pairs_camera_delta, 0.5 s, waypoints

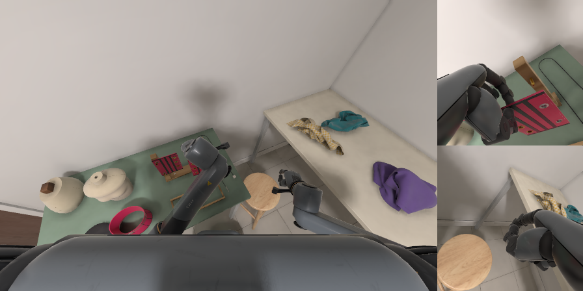R 295 183 683, 0 57 82, 31 -78 54, 0, tips 35 77 95, 29 110 121, 6 40 65, -13 38 59. L -92 51 626, 1 57 82, 55 69 -48, 0, tips 17 -36 107, 24 -50 109, 6 -45 63, -13 -42 57. Head 0 56. Camera 1576, 0 -56 -83

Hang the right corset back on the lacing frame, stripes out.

R: position x=-1 y=+0 z=+0 thumb thumb_x=+0 thumb_y=+0 thumb_z=+0 index index_x=+0 index_y=+0 index_z=-1 middle middle_x=+0 middle_y=+0 middle_z=+1 ring ring_x=+0 ring_y=+0 ring_z=+0 | L: position x=-10 y=-16 z=+12 rotation rx=-2.6 ry=+1.0 rz=-0.6 thumb thumb_x=+3 thumb_y=-15 thumb_z=-8 index index_x=-1 index_y=+14 index_z=-10 middle middle_x=+0 middle_y=+0 middle_z=+0 ring ring_x=+0 ring_y=+1 ring_z=+1
